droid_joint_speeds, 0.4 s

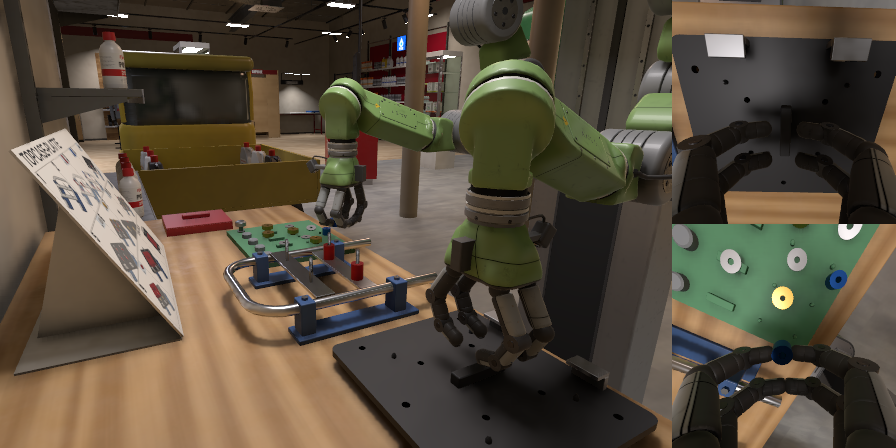R joints 3 -37 76 69 127 138 -84, 415 -218 49, 0 0 -100, -89 -46 0, 13, tips 18 -16 130, 18 13 131, -18 7 128, -18 -5 128. L joints 7 -10 54 66 56 -143 -41, 490 248 42, 0 0 -100, 0 100 0, 24, tips 18 20 131, 18 -20 131, -18 -20 131, -18 20 131. Torso joints 758. Base. Camera 818 536 302, -44 -85 -28, -89 46 0

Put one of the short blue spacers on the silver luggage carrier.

[-0.48, 0.61, 0.06, -0.50, -0.26, 0.33, 0.28, 1.00, 0.000, -0.003, 0.001, 0.000, 0.002, 0.001, 0.000, 0.004, 0.003, 0.000, -0.004, 0.001, 0.00, 0.00, 0.00, 0.00, 0.00, 0.00, 0.00, 0.81, 0.000, 0.000, 0.000, 0.000, 0.000, 0.000, 0.000, 0.000, 0.000, 0.000, 0.000, 0.000, 0.000, 0.000, 0.000, 0.000]
